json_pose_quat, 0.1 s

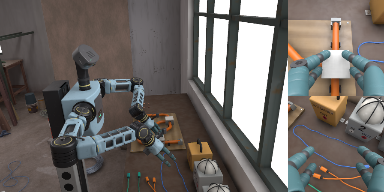R 460 -302 170, 49 29 -82, 50 -87 0, 80, tips 19 -48 131, 19 48 131, -19 48 131, -19 -48 131. L 452 42 86, 58 0 -81, -1 -100 0, 20, tips 19 18 131, 19 -18 131, -19 -35 131, -19 35 131. Base. Camera 391 -1237 832, -1 94 -35, 100 -1 -6
{"right": {"position": [0.460, -0.302, 0.170], "rotation": [0.078, -0.922, -0.247, -0.289], "gripper": 0.080, "thumb": [0.019, -0.048, 0.131], "index": [0.019, 0.048, 0.131], "middle": [-0.019, 0.048, 0.131], "ring": [-0.019, -0.048, 0.131]}, "left": {"position": [0.452, 0.042, 0.086], "rotation": [0.001, -0.952, 0.003, -0.307], "gripper": 0.020, "thumb": [0.019, 0.018, 0.131], "index": [0.019, -0.018, 0.131], "middle": [-0.019, -0.035, 0.131], "ring": [-0.019, 0.035, 0.131]}, "base": [0.000, 0.000, 0.000]}

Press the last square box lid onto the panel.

{"right": {"middle": [-0.019, 0.049, 0.131]}, "left": {"position": [0.452, 0.043, 0.077], "middle": [-0.019, -0.020, 0.129], "ring": [-0.019, 0.020, 0.129]}}
